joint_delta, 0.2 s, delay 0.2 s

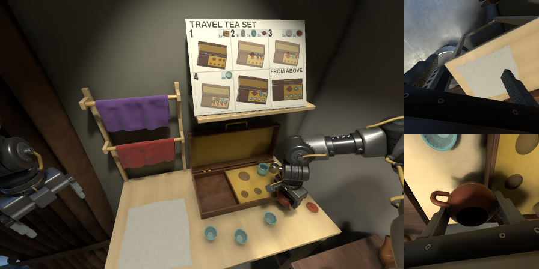R joints 99 59 -126 119 -75 -19 49, 404 -466 87, 4 -25 -97, 98 18 -1, 74. L joints 127 44 -126 123 -69 17 -147, 447 317 261, 0 0 -100, 75 -66 0, 110. Torso joints 791. Base. Head -14 35. Camera 135 -22 683, 79 -20 -58, -25 -97 0

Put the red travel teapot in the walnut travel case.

R513500486518535469344496 L501500500500499501500500 T499
